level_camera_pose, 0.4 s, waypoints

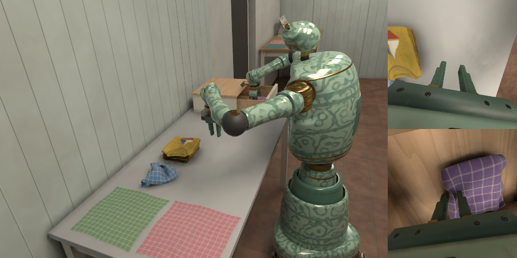R 347 729 1831, 10 97 22, 42 -24 87, 22. L 44 626 1234, 5 100 7, 79 0 -61, 28. Base. Camera 1558, -4 43 90, 100 9 0
R587682708510597522542476587022 L511656558505600507579500439028 B500500500

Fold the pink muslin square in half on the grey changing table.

R586682706507599515543483589022
